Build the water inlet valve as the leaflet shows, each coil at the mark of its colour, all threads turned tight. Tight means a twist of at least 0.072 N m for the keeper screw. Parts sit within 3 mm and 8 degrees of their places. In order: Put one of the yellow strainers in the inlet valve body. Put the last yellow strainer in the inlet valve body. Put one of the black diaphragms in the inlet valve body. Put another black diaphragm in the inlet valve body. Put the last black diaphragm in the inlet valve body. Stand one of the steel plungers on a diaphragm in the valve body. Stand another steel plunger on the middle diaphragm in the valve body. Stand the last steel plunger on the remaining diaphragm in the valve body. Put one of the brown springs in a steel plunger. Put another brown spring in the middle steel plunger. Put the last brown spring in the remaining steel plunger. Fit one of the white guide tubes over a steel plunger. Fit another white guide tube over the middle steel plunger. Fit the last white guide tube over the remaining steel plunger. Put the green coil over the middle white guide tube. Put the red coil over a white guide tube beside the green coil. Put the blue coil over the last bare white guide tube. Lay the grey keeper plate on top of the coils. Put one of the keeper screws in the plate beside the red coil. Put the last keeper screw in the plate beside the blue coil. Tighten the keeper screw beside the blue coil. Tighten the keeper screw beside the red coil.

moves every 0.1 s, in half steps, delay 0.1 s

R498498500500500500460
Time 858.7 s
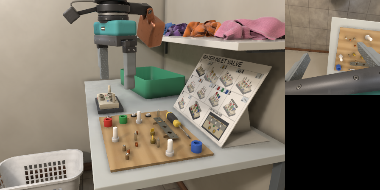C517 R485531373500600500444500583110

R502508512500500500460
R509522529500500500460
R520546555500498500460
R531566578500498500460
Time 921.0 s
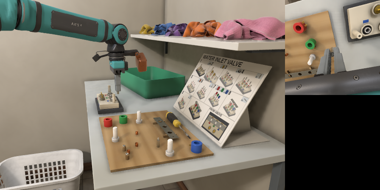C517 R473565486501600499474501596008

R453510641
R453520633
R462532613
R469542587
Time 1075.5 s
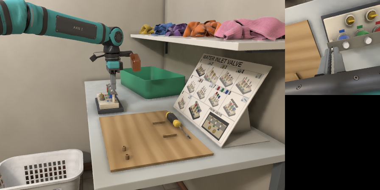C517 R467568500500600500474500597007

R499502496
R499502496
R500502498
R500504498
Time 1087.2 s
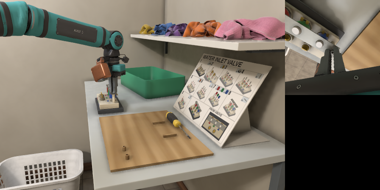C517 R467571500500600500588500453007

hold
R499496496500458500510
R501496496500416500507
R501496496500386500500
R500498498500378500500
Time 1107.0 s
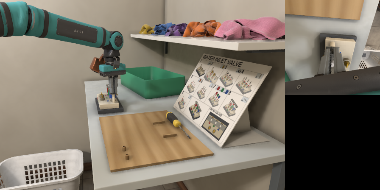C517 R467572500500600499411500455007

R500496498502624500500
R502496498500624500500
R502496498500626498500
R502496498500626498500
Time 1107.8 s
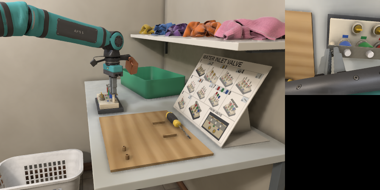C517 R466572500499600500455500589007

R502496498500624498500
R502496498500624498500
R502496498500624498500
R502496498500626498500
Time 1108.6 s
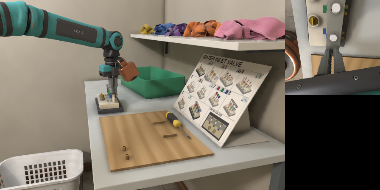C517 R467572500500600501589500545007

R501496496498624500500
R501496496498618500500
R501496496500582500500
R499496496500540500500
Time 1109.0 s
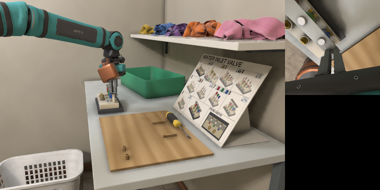C517 R467572500500600500595500470007

hold
hold
hold
R501496496500454500510
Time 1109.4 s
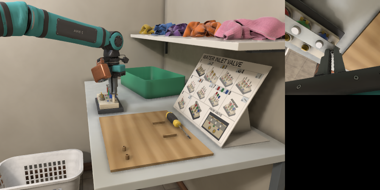C517 R467572500500600500589500453007

R501496496500410500507
R500496498500378500500
R500498498500372500500
R498498498500372500500
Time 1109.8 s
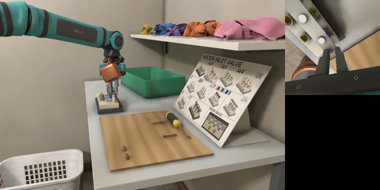C517 R467572500500600500600500495014

R500498498500372498500
R500496498500374498500
R500496498500372500500
R499496496500372500500
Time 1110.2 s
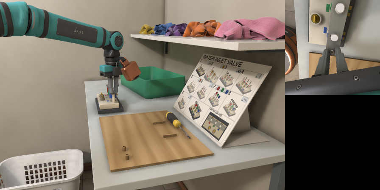C517 R467572500500600500573500569014

R499498496502372500500
R499498496502374500500
R500498498502374500500
R500498498500374500500
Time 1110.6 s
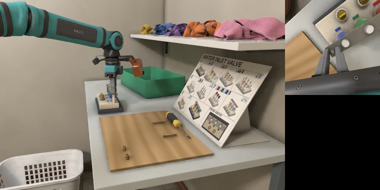C517 R467572500500600500501500600014

R500496498500372500500
R500496498500372500500
R500496498500372500500
R500498498500372502500
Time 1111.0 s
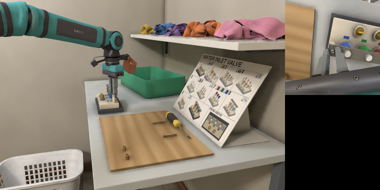C517 R467572500500600499429501570014

R499498496500374502500
R499498496500374502500
R499496496502374500500
R500496498502372500500
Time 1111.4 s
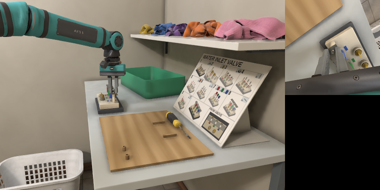C517 R467572500500600499400500498014

R500498498500372500500
R500498498498372500500
R500498498498372500500
R500496498500372500500
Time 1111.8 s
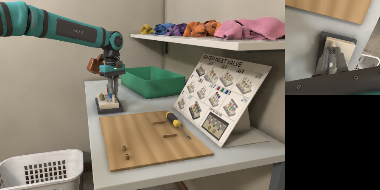C517 R467572500501600500432500427014

R500498498500374502500
R500498498500374500500
R500498498500374500500
R497496496500372500500
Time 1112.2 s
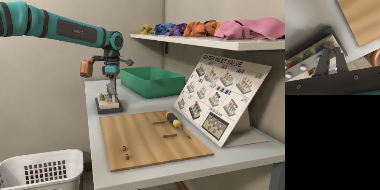C517 R467572500500600500505500400014

R497496496498400500500
R500498498498444500500
hold
hold
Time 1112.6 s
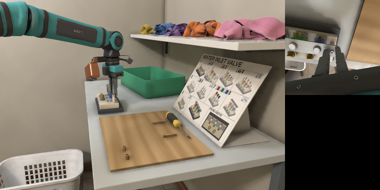C517 R467572500500600500563500423014

hold
R499496496502544500486
R499496496502586500500
R499496496500618500500
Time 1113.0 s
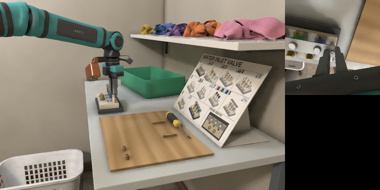C517 R467572500500600500560500420008

R499496496500624500500
R499496496500626500500
R500496498500626500500
R500496498500626500500
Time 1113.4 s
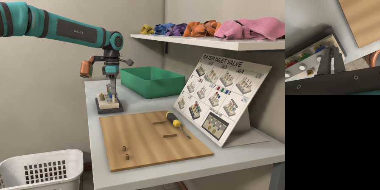C517 R467572500500600500489500401008

R500496498500624500500
R500496498502624500500
R500496498502624498500
R500496498502626498500
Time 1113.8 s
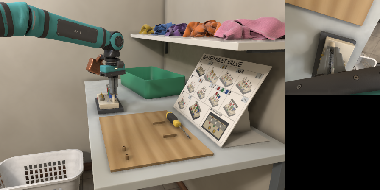C517 R467572500499600499422499438008

R500496498502624498500
R500496498502624500500
R500496498502624498500
R502496498500626498500
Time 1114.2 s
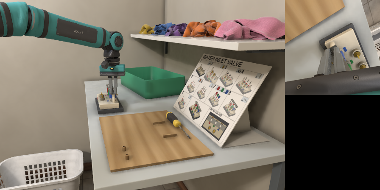C517 R467572500500600500401500511008

R502496498500624498500
R502496498500624500500
R502496498500624498500
R502496498500626498500
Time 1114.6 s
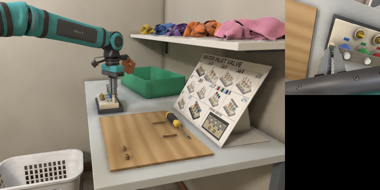C517 R466572500499600500438500578008

R502496498500626498500
R502496498500624498500
R502496498500624498500
R502496498500624498500
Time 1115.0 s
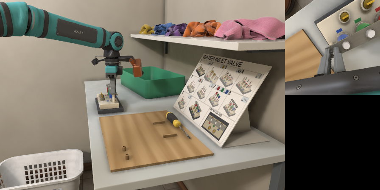C517 R466572500499600500512500599008

R502496498500624498500
R501496496500624500500
R501496496500624500500
R501496496498626500500
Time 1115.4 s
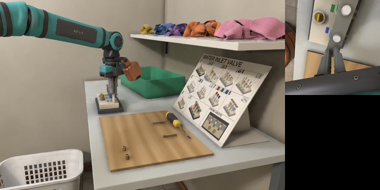C517 R466572500500600501578500562008

R501496496498626500500
R501494496498624500500
R501494496500616500500
R501494496500580500500
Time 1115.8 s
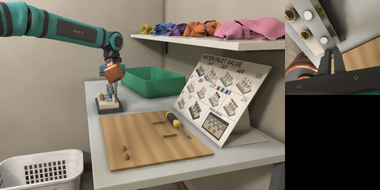C517 R467572500500600500599500489008

R501494496500540500500
hold
hold
hold
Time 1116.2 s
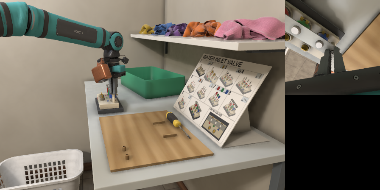C517 R467572500500600500589500454008

R500496498500500500500
hold
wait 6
R499496496500456500510
R499496496500414500506
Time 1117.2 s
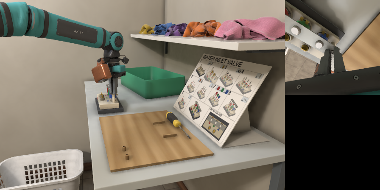C517 R467572500500600500589500455008

R501494496500382500500
R500496498500372498500
R500496498502368498500
R498498498502366500500
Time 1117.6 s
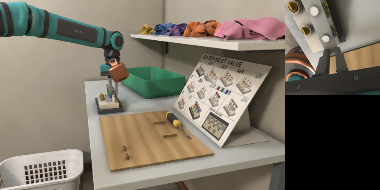C517 R467572500500600500597500525014

R499496496500368500500
R499498496500368500500
R500498498500366500500
R500498498502366500500
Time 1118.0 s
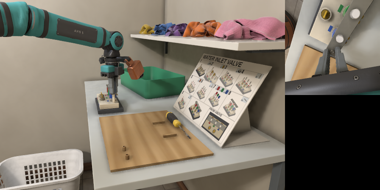C517 R467572500500600500547501589014

R500496498502366500500
R499496496502368500500
R499496496500382500500
R500498498500422500500
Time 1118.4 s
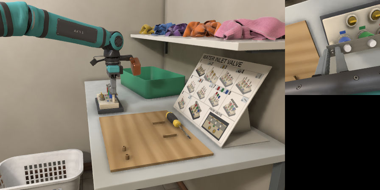C517 R467572500500600500465500594014

hold
hold
hold
R499496496502538500486
